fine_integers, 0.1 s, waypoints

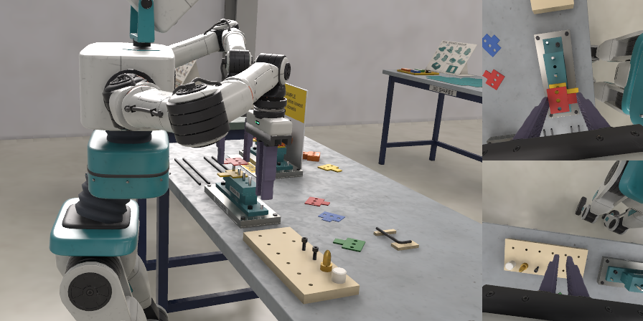R 330 -281 152, 0 0 -100, -22 97 0, 17. L 314 61 128, 0 1 -100, -97 -24 0, 63. Base. Camera 88 -1388 546, 16 95 -28, 99 -15 5
32992,-28124,15180,-3529,31174,-19,1675,31445,6089,12761,-24700,19337,95,6335,0,0,0

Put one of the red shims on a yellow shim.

33022,-28080,15204,-3458,31173,-16,1676,31444,5990,12401,-24762,19311,42,5330,0,5,-3
